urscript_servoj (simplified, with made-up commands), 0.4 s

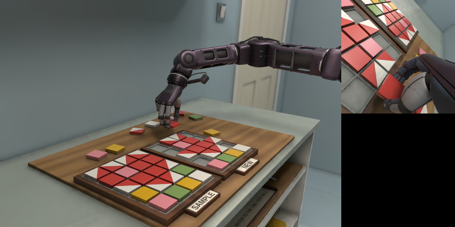R joints 96 50 -104 73 120 -55 -45, 580 -230 64, -2 -3 -100, 54 84 -4, 36, tips 13 14 105, 20 62 106, 6 62 105, -8 33 50, -18 34 45. Torso joints 570. Base. Camera 581 711 360, 0 -96 -27, -100 -1 4
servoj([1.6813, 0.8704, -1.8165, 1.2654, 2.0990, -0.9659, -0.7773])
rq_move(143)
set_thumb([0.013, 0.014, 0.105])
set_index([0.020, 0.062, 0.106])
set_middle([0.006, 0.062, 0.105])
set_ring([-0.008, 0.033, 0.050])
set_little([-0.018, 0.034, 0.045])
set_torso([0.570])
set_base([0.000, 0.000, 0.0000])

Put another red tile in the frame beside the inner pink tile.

servoj([1.7594, 0.7074, -1.9103, 1.3952, 1.9728, -0.8697, -0.4275])
rq_move(189)
set_thumb([0.014, 0.027, 0.103])
set_index([0.020, 0.055, 0.105])
set_middle([0.005, 0.055, 0.103])
set_ring([-0.008, 0.034, 0.048])
set_little([-0.017, 0.035, 0.044])
set_torso([0.565])
set_base([0.000, 0.000, -0.0003])
